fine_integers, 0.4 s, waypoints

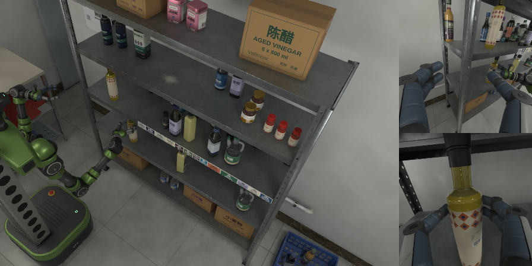R 720 -222 781, 100 -3 0, -3 -100 1, 52, tips 0 -35 144, 12 33 146, -12 34 146. L 507 233 976, 84 -53 -9, -53 -85 0, 82, tips 0 50 145, 12 -49 147, -12 -49 147. Base. Camera -385 -1367 2442, 59 31 -74, 54 -84 8
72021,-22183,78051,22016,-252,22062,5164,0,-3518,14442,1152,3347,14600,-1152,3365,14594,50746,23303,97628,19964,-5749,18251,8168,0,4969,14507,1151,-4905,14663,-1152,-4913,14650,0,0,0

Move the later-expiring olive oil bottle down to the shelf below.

71999,-22164,78073,22000,-246,22072,4316,0,-3626,14443,1152,3455,14604,-1151,3470,14596,50702,23304,97656,19961,-5753,18256,8139,0,5007,14502,1151,-4869,14665,-1151,-4963,14646,8,-8,0
